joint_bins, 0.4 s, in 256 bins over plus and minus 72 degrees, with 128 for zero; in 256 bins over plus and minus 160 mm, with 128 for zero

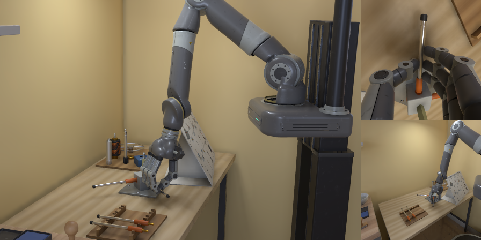R joints 28 47 24 132 47 -14 -78, 487 2 52, 23 11 -97, 88 40 26, 4, tips 0 -15 176, 30 13 178, 0 12 178, -30 12 178. Torso joints 788. Base. Camera 544 1617 656, -8 -97 -22, -100 8 2

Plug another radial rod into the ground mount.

129 128 126 127 126 131 126 0 128 128 128 128 128 128 128 128 128 128 128 128 128 128 128 128
